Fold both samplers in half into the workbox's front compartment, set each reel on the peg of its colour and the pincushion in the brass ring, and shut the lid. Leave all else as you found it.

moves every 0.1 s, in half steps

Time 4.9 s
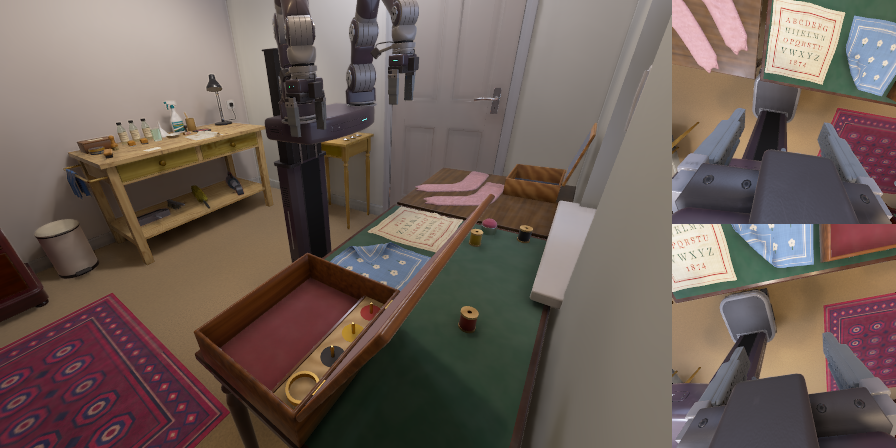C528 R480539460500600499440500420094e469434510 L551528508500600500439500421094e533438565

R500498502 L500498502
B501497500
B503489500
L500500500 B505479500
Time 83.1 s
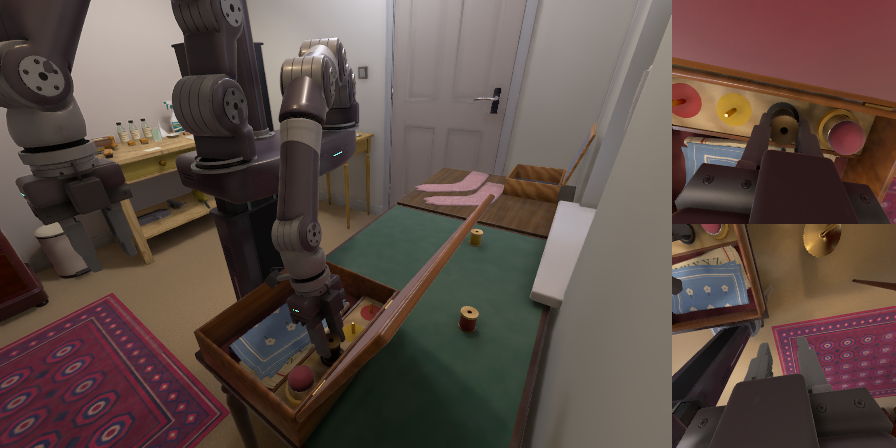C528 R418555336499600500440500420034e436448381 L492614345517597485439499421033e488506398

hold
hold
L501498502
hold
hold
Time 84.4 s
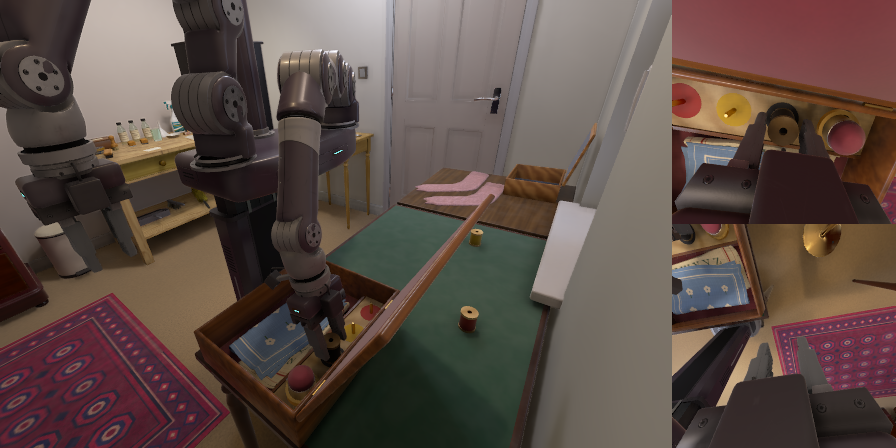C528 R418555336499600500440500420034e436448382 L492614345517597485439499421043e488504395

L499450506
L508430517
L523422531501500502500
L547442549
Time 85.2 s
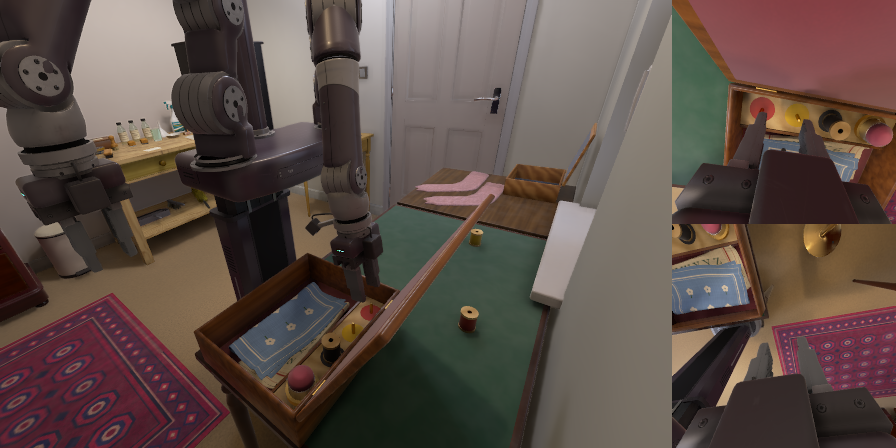C528 R418555336500600500440500420034e436448382 L512598365513598488439498421043e501480401

Re499502498 L581500577503498503500e568478509
L582500575503498503500
L581504577505500503500
L582504575503500503500
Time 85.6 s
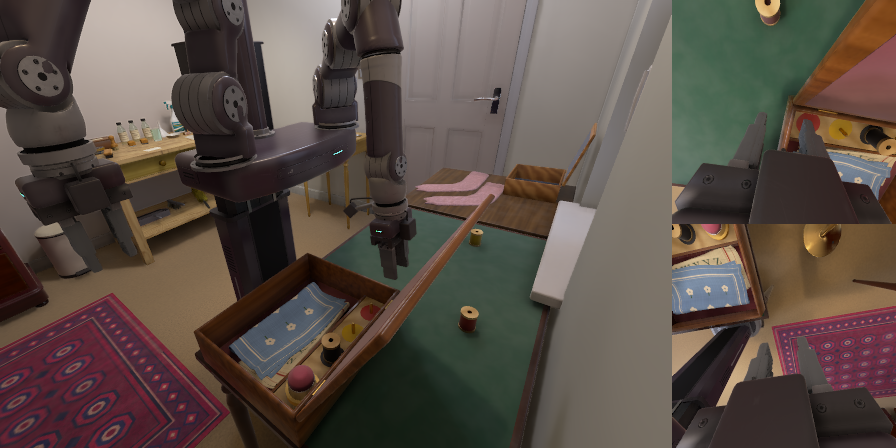C528 R418555336500600500440500420034e436448381 L528599380510599490439499421043e517476405

L580504576503498503500
L579504578503498503500
L578506576503500503500
L580506576
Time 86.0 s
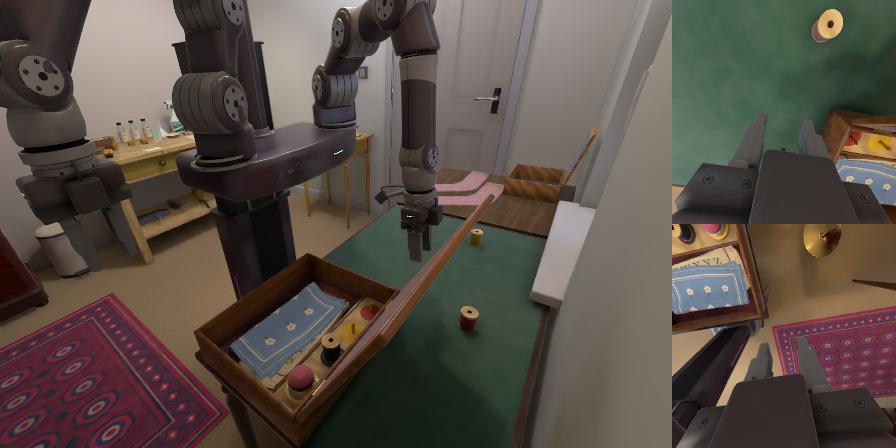C528 R418555336500600500440500420034e436448381 L547600398507599492439498421043e533476415

L581508579504500501500
L579508578504500501500
L578508574503500503500
L561506559
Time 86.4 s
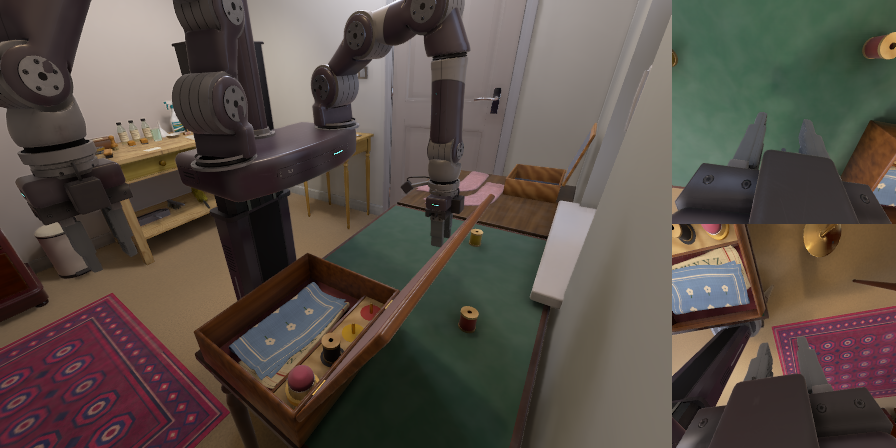C528 R418555336500600500440500420034e436448381 L562602413505600494439498421043e550477426

L538504537
L527500523502498499500
L524500521
L524502521
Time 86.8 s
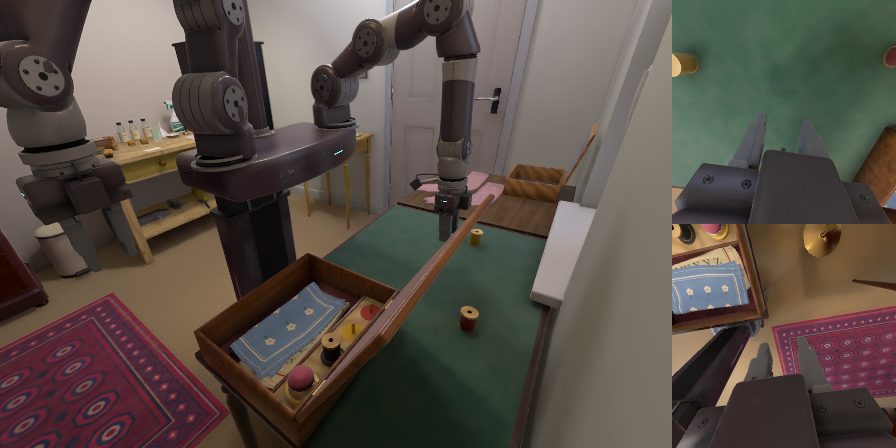C528 R418555336499600500440500420034e436448381 L570603420505600495440499420043e556478431

L524502521500500500500
L525502523
L539502535500500502500
Re500498498 L552504548501500502500e534510546
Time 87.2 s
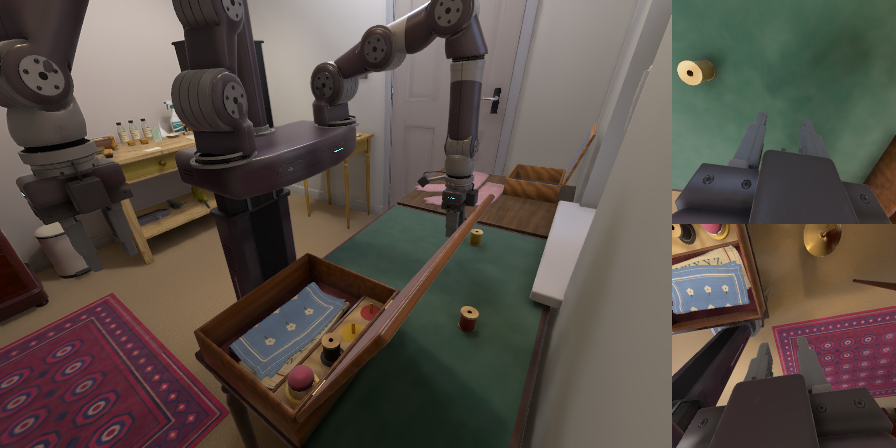C528 R418554336500600500440500420034e435447381 L577604426504600494440498420043e562479436

L566504558503500503500e531514557
L582500583507500504500
L603494607
L604502611510500502500
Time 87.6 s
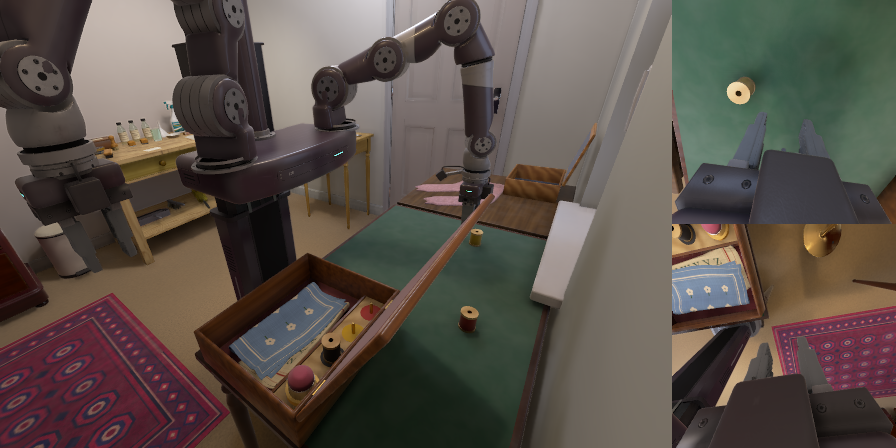C528 R418555336500600500440500420034e436448382 L593605442501600498440499420043e569482449

L576508582
L551506550504500501500
L530502528
L512498511
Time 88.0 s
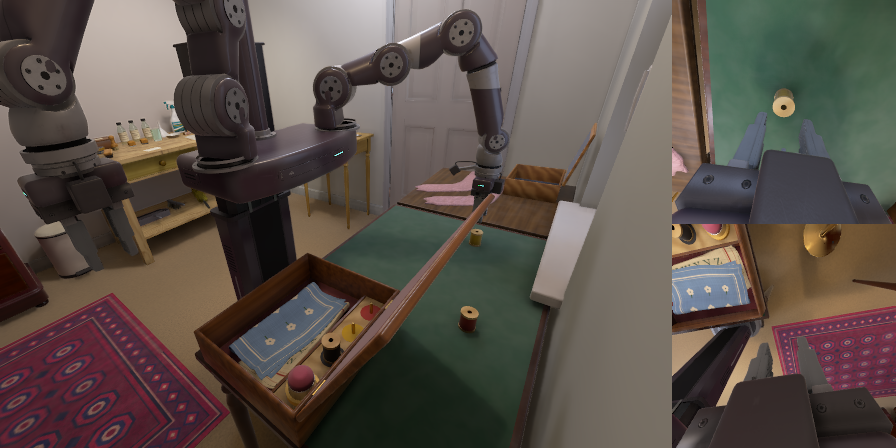C528 R419555336499600500440499420034e436448382 L603606452500600500440499420043e574487458

L501498504
hold
hold
hold
hold
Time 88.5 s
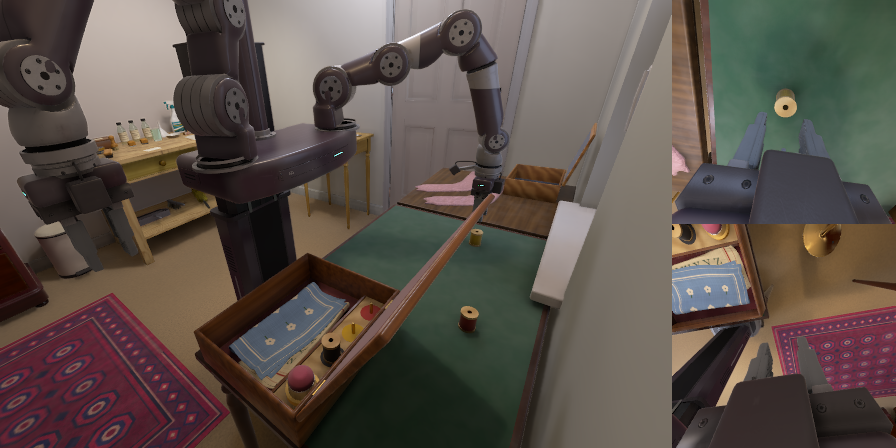C528 R419555336499600500440499420034e436448382 L603606452500600500440500420043e574487459

L497498497
L495498495
L493498494
L495498497
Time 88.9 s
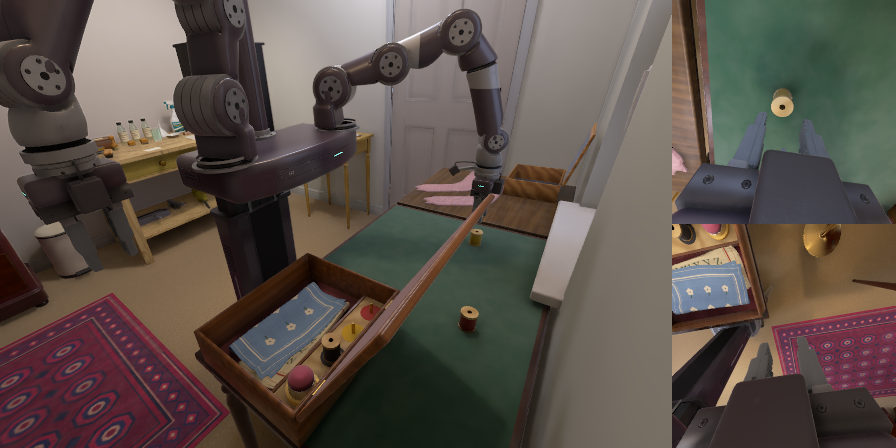C528 R419555336499600500440499420034e436448382 L602606451500600500440500420043e573487458

hold
hold
L501522502500500500511
L501546504
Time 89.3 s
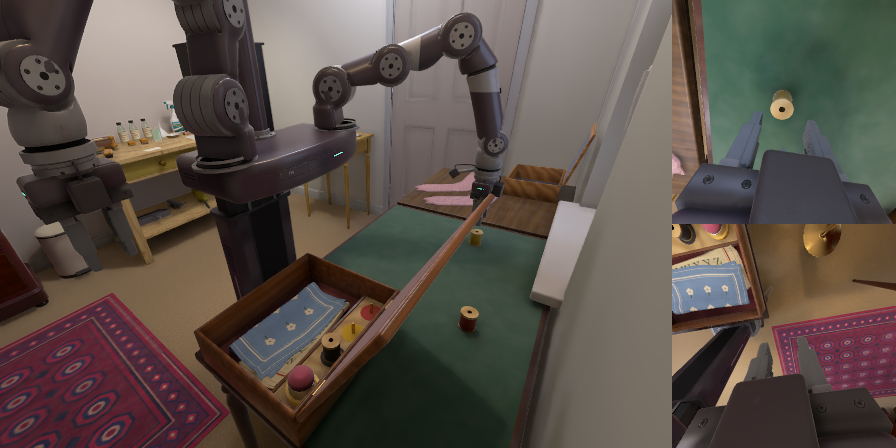C528 R418555336499600500440499420034e436448382 L602610451500600500440500420054e574489458

L501554504
L503552505
L501544502
L498532501
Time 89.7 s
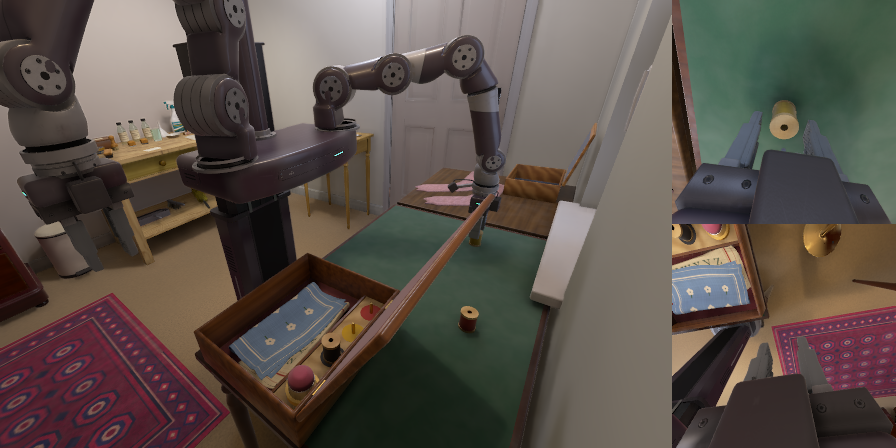C528 R419555336499600500440499420034e436448382 L603621452499600500440500420054e577499458

L498516501
L498504501
hold
hold
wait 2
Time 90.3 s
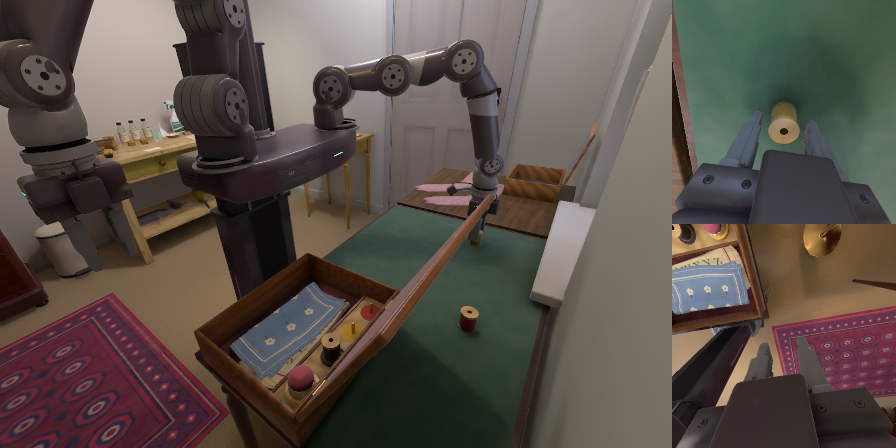C528 R419555336499600500440499420034e436448382 L603622452500600500440500420054e577501458

L500498500500500500460
L500498500500500500460
L498498501500500500460
L498498501500500500490
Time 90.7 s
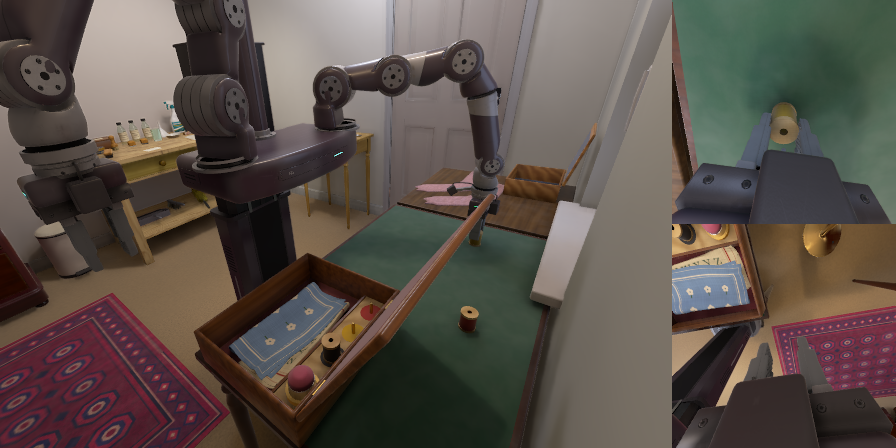C528 R419555336499600500440499420034e436448382 L603622452500600500440500420033e577501458

L500498500500500500490
L500498500500500500490
hold
L498498501
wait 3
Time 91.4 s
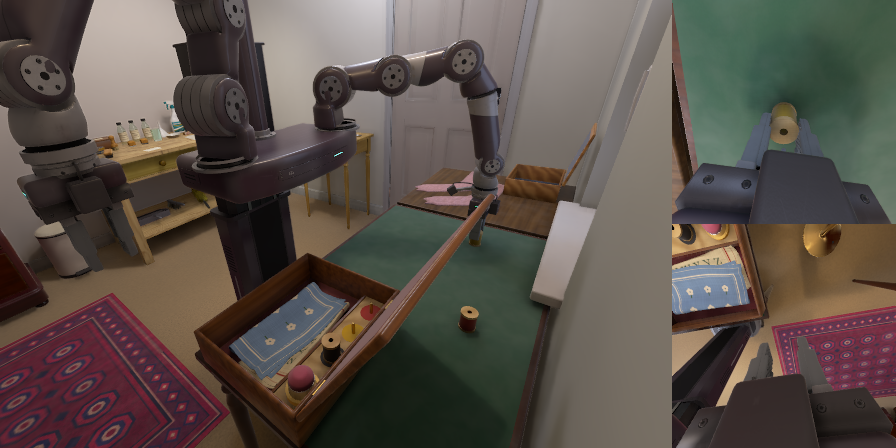C528 R419555336499600500440499420034e436448382 L603622452500600500440500420033e577501458

L493474494
L485450488
L473430477
L459422465
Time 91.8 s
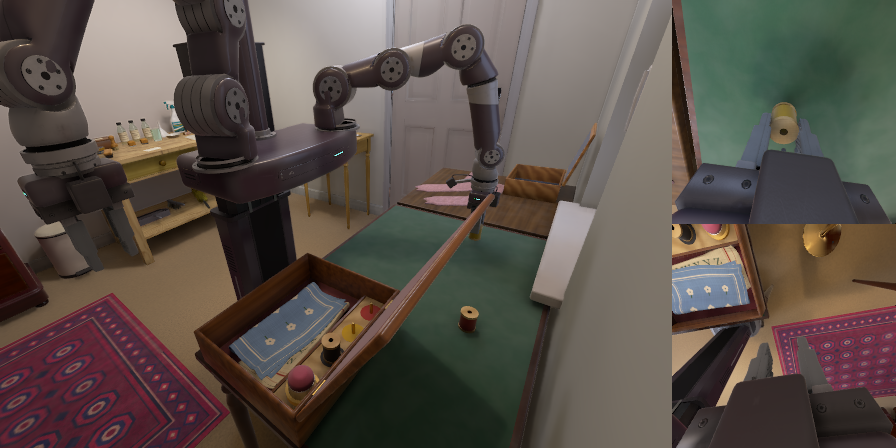C528 R419555336499600500440499420034e436448382 L600613449500600500440500420033e574492455

L442436452
L429458440
L424474433
L423484431
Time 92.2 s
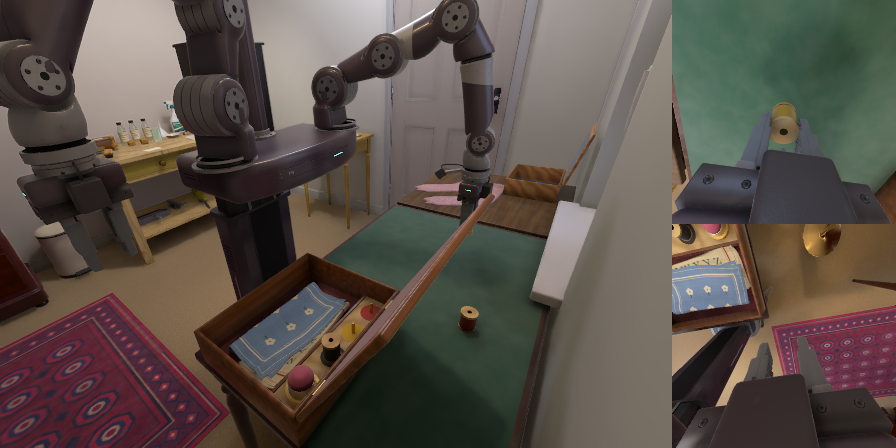C528 R418555336499600500440499420034e436448382 L586603436500600500440501420033e566480445

L421488430
L419488430
L419488430498502500500
L419488430
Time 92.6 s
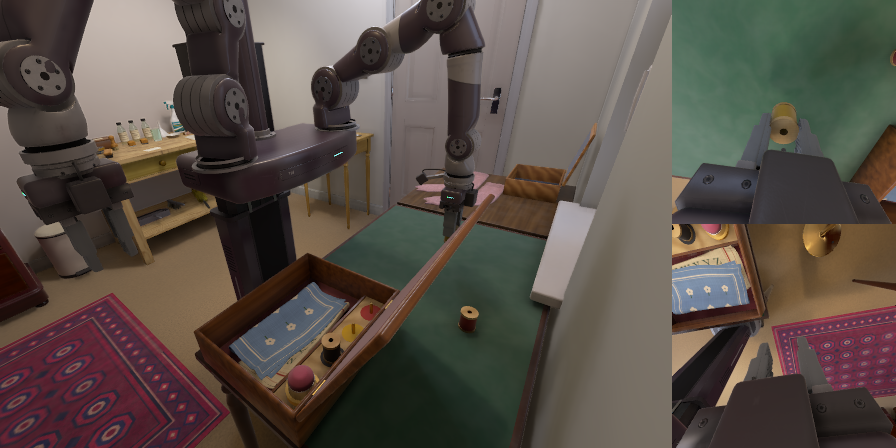C528 R419555336499600500440499420034e436448382 L569600420501600500440501420033e556476431

L420490432
L418490432
L418488432
L420488432
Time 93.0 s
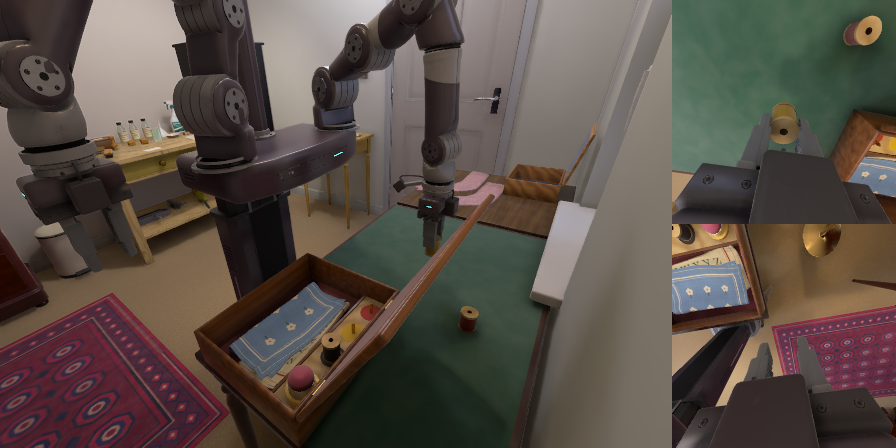C528 R418555336499600500440499420034e436448382 L552598405501600500439501420033e542474418

L420490432
L420490432
L418492432
L417496435
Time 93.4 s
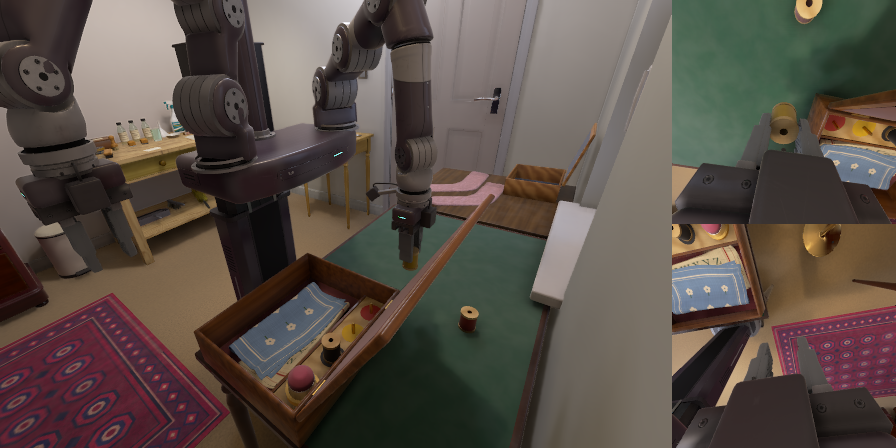C528 R418555336499600500440499420034e436448382 L535596389501600500439501420033e526473409

L417498439
L415502439
L417508437
L418512433
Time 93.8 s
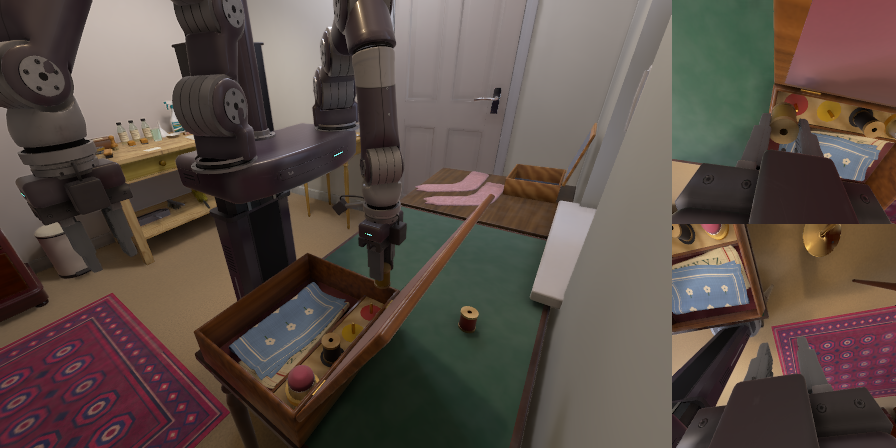C528 R418555336499600500440499420034e436448382 L517597375501600500439501420033e512477403

L427516432
L437520432
L454516447
L468512465
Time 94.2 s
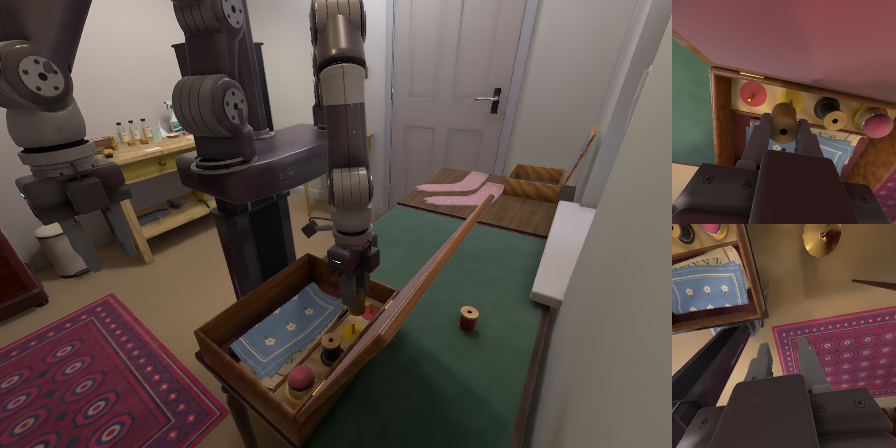C528 R418555336499600500440500420034e436448382 L504600361501600500439501420033e502485398

L486506484
hold
L500498500
hold
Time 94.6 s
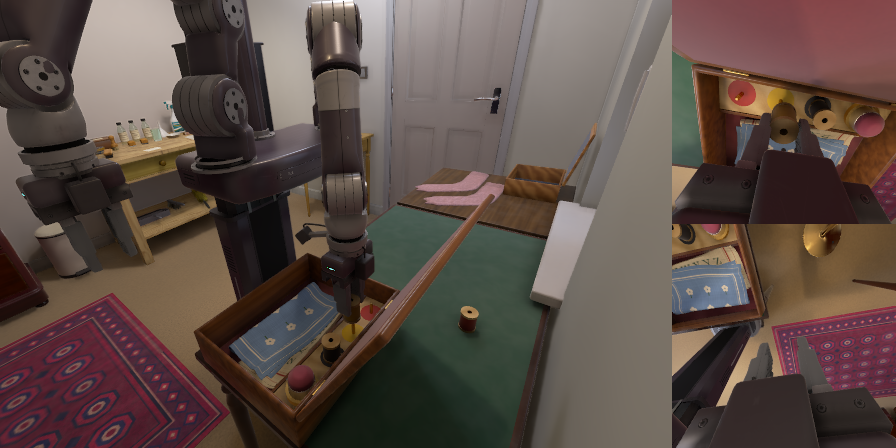C528 R418555336499600500440500420034e436448382 L502601359501600500439500420033e501487398

L500500502
L502514509
L505526514
L504528509
